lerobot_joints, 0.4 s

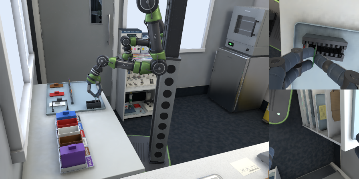R joints -12 -40 135 0 -112 -9, 224 -175 128, 35 18 -92, 87 31 39, 126, tips 0 -75 146, 12 74 147, -12 74 147. L joints -1 -22 119 -15 -66 -154, 365 234 92, -9 -3 -100, 92 38 -10, 0, tips 0 8 145, 12 -8 147, -12 -8 146. Torso joints 758. Base. Camera 136 1503 746, -2 -90 -43, -100 -1 7
{"right_j1.pos": -12.1, "right_j2.pos": -40.4, "right_j3.pos": 135.3, "right_j4.pos": 0.3, "right_j5.pos": -112.0, "right_j6.pos": -8.8, "right_grip.pos": 100, "right_thumb_x.pos": 0.0, "right_thumb_y.pos": -74.9, "right_thumb_z.pos": 145.6, "right_index_x.pos": 11.5, "right_index_y.pos": 73.7, "right_index_z.pos": 146.7, "right_middle_x.pos": -11.5, "right_middle_y.pos": 73.7, "right_middle_z.pos": 146.7, "left_j1.pos": -1.4, "left_j2.pos": -21.8, "left_j3.pos": 118.6, "left_j4.pos": -14.8, "left_j5.pos": -65.7, "left_j6.pos": -153.7, "left_grip.pos": 0, "left_thumb_x.pos": 0.0, "left_thumb_y.pos": 7.7, "left_thumb_z.pos": 145.2, "left_index_x.pos": 11.5, "left_index_y.pos": -7.9, "left_index_z.pos": 146.7, "left_middle_x.pos": -11.5, "left_middle_y.pos": -8.4, "left_middle_z.pos": 146.3, "t1.pos": 757.6, "forward.pos": 0.0, "left.pos": 0.0, "turn_left.pos": 0.0}

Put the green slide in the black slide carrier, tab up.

{"right_j1.pos": -12.1, "right_j2.pos": -40.4, "right_j3.pos": 135.3, "right_j4.pos": 0.2, "right_j5.pos": -112.0, "right_j6.pos": -8.8, "right_grip.pos": 100, "right_thumb_x.pos": 0.0, "right_thumb_y.pos": -74.8, "right_thumb_z.pos": 145.6, "right_index_x.pos": 11.5, "right_index_y.pos": 73.6, "right_index_z.pos": 146.8, "right_middle_x.pos": -11.5, "right_middle_y.pos": 73.6, "right_middle_z.pos": 146.8, "left_j1.pos": -4.0, "left_j2.pos": -19.1, "left_j3.pos": 121.9, "left_j4.pos": -15.6, "left_j5.pos": -72.1, "left_j6.pos": -152.8, "left_grip.pos": 5, "left_thumb_x.pos": 0.0, "left_thumb_y.pos": 12.5, "left_thumb_z.pos": 145.1, "left_index_x.pos": 11.5, "left_index_y.pos": -12.5, "left_index_z.pos": 146.7, "left_middle_x.pos": -11.5, "left_middle_y.pos": -12.8, "left_middle_z.pos": 146.2, "t1.pos": 757.6, "forward.pos": 0.2, "left.pos": -0.2, "turn_left.pos": 0.0}
